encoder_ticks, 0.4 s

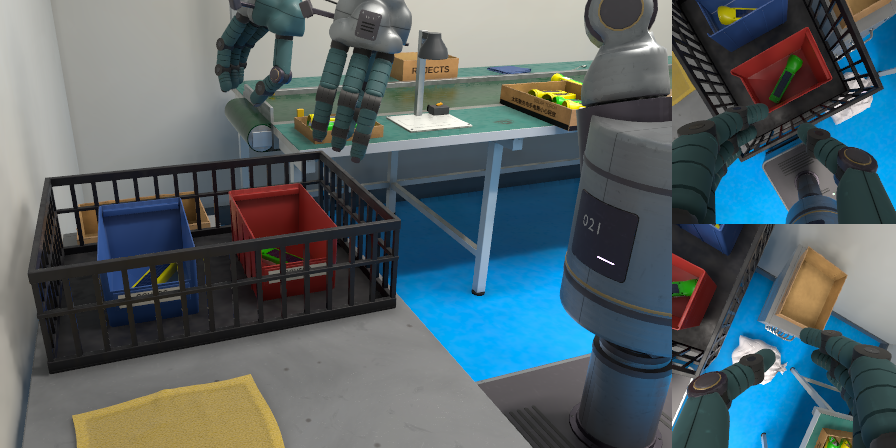R joints 41 24 30 99 129 -43 -103, 727 -514 1030, 31 -14 -94, 41 -87 27, 56, tips 0 -28 232, 37 36 235, 0 56 235, -37 86 235. L joints -59 41 -35 103 6 38 86, 642 -149 1031, 21 -10 -97, -48 -88 -2, 65, tips 0 37 239, 37 -36 235, 0 -57 235, -37 -86 235. Torso joints 56. Camera 1023 835 1318, -32 -85 -41, -94 34 1
2518,2318,2386,3178,3518,1558,873,56,0,-28,232,37,36,235,0,56,235,-37,86,235,1379,2519,1651,3215,2116,2486,3029,65,0,37,239,37,-36,235,0,-57,235,-37,-86,235,56

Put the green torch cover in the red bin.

2517,2316,2385,3181,3516,1561,876,56,0,-28,232,37,36,235,0,57,235,-37,86,235,1382,2528,1652,3200,2116,2508,3031,65,0,37,239,37,-36,234,0,-57,235,-37,-86,235,56
